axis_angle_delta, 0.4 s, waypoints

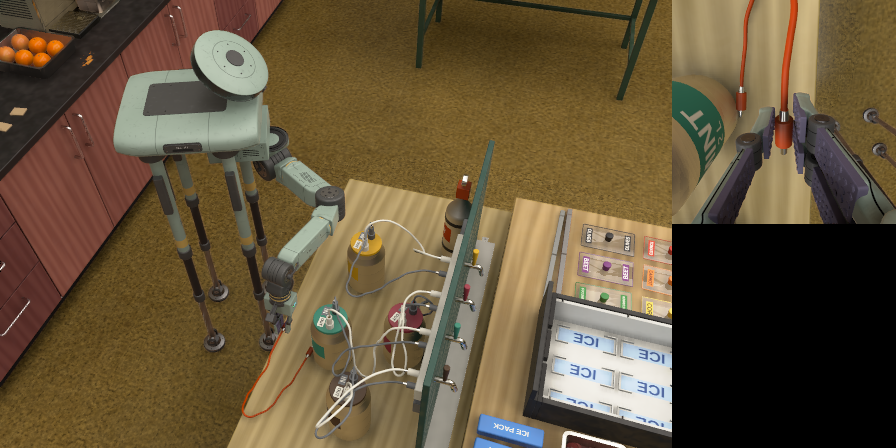R 260 -632 144, -3 -8 -100, -92 38 0, 16. Base. Camera 436 -1730 1822, 0 67 -75, 100 -5 -4

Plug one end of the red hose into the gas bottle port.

position: 0.7 3.9 15.9; rotation: -0.91 0.34 0.23 22.0; gripper: 0.0
base: 0.0 0.0 0.0
